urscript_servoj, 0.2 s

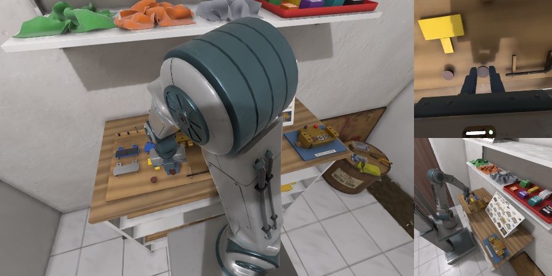R joints -59 10 -32 133 9 38 23, 358 166 44, 0 0 -100, -6 -100 0, 22. Torso joints 461. Base. Head -15 49. Camera -1 130 610, 64 -17 -75, -26 -96 0
servoj([-1.0258, 0.1832, -0.5608, 2.3254, 0.1593, 0.6680, 0.4072])
rq_move(203)
set_torso([0.461])
set_base([0.000, 0.000, 0.0000])
set_head([-0.2658, 0.8477])

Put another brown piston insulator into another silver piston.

servoj([-0.9517, 0.1234, -0.6325, 2.3614, 0.1169, 0.6851, 0.4318])
rq_move(254)
set_head([-0.2632, 0.8482])
